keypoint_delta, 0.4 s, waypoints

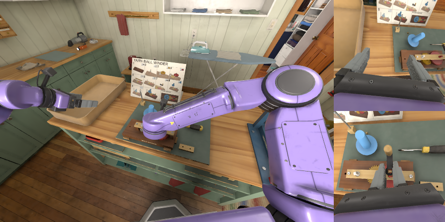R -25 448 356, 6 75 66, 100 0 -9, 20. L -364 327 385, 31 67 67, 90 1 -43, 94. Base. Head -6 46. Camera 594, 0 72 70, 100 0 0

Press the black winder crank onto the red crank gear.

R495517494520500499481500502 L501500500 B500500500
